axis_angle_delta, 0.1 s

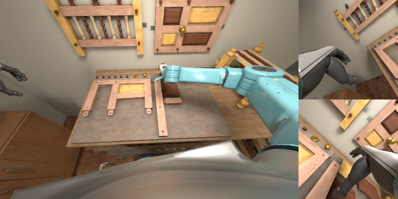R 580 -188 116, 26 -4 -97, 95 -15 26, 96, tips 15 -21 118, 21 115 119, 4 116 120. L 470 421 286, 21 2 -98, -97 -10 -21, 54, tips 15 -12 125, 21 -81 126, 4 -82 125. Base. Head -11 55. Camera 115 -14 568, 56 -11 -82, -20 -98 0

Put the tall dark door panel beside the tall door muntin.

right position: 1.3 -6.2 0.0; rotation: 0.21 0.97 -0.15 2.0; thumb: 0.0 0.0 0.0; index: 0.0 0.0 0.0; middle: 0.0 -0.1 0.0
left position: 0.0 0.0 0.0; rotation: 0.81 0.53 0.23 0.1; gripper: 5.4; thumb: 0.0 0.1 0.0; index: 0.0 -0.1 0.0; middle: 0.0 0.0 0.0
base: 0.0 0.0 0.0
head: 0.2 0.0
